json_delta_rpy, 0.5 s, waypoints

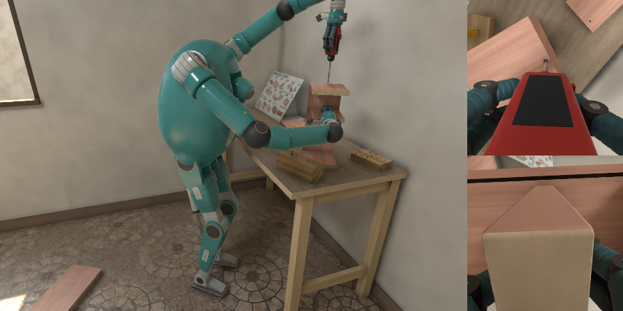R 494 90 977, -12 99 0, -1 0 100, 11, tips 0 -13 144, 12 15 146, -12 15 146. L 487 159 1245, 1 0 -100, 40 92 0, 34, tips 0 25 143, 12 -26 145, -12 -26 145. Base. Camera 453 -1185 1325, -26 88 -41, 96 28 1

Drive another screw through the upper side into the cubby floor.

{"right": {"position": {"x": 0.1, "y": -0.2, "z": -0.2}, "rotation": {"roll": -0.2, "pitch": 0.0, "yaw": 0.2}, "grip": 0.00, "thumb": {"thumb_x": 0.0, "thumb_y": 39.3, "thumb_z": -30.1}, "index": {"index_x": 0.0, "index_y": -37.7, "index_z": -23.8}, "middle": {"middle_x": 0.0, "middle_y": -36.9, "middle_z": -22.7}}, "left": {"position": {"x": 1.8, "y": 1.7, "z": -17.1}, "rotation": {"roll": 0.4, "pitch": 0.7, "yaw": -0.5}, "grip": 0.16, "thumb": {"thumb_x": 0.0, "thumb_y": -44.5, "thumb_z": -27.6}, "index": {"index_x": 0.0, "index_y": 38.5, "index_z": -17.0}, "middle": {"middle_x": 0.0, "middle_y": 38.2, "middle_z": -17.0}}, "base": {"forward": 0.0, "left": -0.1, "turn_left": 0.0}}
